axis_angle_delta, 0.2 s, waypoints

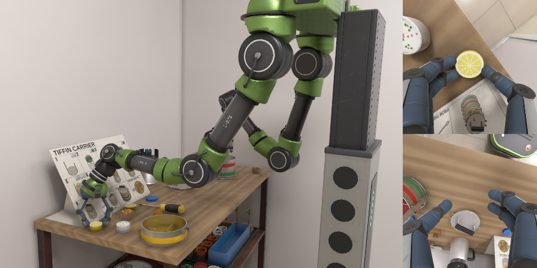R 468 -323 1032, 0 0 -100, -43 90 0, 56, tips 0 -37 145, 12 36 146, -12 36 147. L 644 322 849, -7 5 -100, 62 79 0, 36, tips 0 27 145, 12 -28 147, -12 -24 146. Base. Camera -274 1107 1342, 52 -84 -15, -85 -53 2

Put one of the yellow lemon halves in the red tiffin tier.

right gripper: 5.6; thumb: 0.0 0.0 0.0; index: 0.0 0.0 0.1; middle: 0.0 0.1 0.0
left position: 0.0 0.0 0.0; gripper: 2.1; thumb: 0.0 -0.6 -0.1; index: 0.0 0.8 -0.2; middle: 0.0 0.2 0.0
base: 0.0 0.0 0.0
